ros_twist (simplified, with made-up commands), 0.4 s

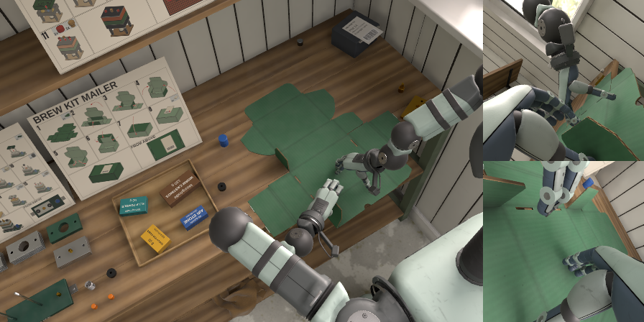R 450 -87 867, -5 -2 -100, 91 41 -6, 81, tips 13 -10 103, 18 88 105, 4 89 105, -10 89 102. L 409 7 916, 31 -54 -78, -38 68 -63, 59, tips 12 5 103, 17 -67 105, 3 -67 105, -10 -68 102. Base. Camera 4 366 2030, 50 -15 -85, -48 -87 -13

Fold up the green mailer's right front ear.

right_twist: {linear: {x: -0.027, y: -0.056, z: 0.067}, angular: {x: 0.00, y: 0.10, z: -0.45}}
right_gripper: {position: 0.076}
right_thumb: {thumb_x: 0.000, thumb_y: 0.024, thumb_z: 0.005}
right_index: {index_x: -0.002, index_y: -0.017, index_z: 0.004}
right_middle: {middle_x: 0.000, middle_y: -0.006, middle_z: 0.001}
right_ring: {ring_x: 0.000, ring_y: 0.000, ring_z: 0.000}
left_twist: {linear: {x: 0.075, y: 0.027, z: 0.064}, angular: {x: 0.55, y: 0.30, z: -0.02}}
left_gripper: {position: 0.038}
left_thumb: {thumb_x: 0.003, thumb_y: -0.036, thumb_z: 0.005}
left_index: {index_x: 0.000, index_y: 0.006, index_z: -0.001}
left_middle: {middle_x: 0.000, middle_y: 0.001, middle_z: -0.001}
left_ring: {ring_x: 0.000, ring_y: -0.005, ring_z: 0.000}
cmd_vel: {linear: {x: 0.000, y: 0.000}, angular: {z: 0.000}}
